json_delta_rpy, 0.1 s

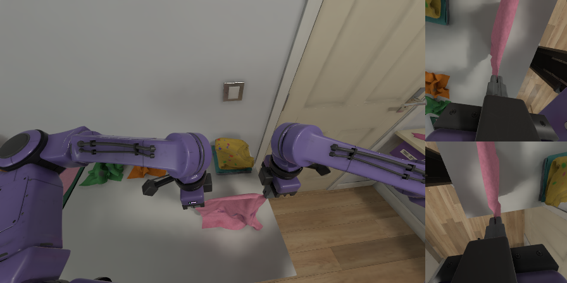R 359 -135 1022, 0 0 -100, 97 23 0, 2. L 311 74 1022, 0 0 -100, -97 -23 0, 2. Base. Head 6 46. Camera 130 8 1455, 69 7 -72, 10 -100 0

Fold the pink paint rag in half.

{"right": {"position": {"x": 7.6, "y": 1.8, "z": -8.8}, "grip": 0.00}, "left": {"position": {"x": 7.8, "y": 1.7, "z": -8.5}, "grip": 0.00}}
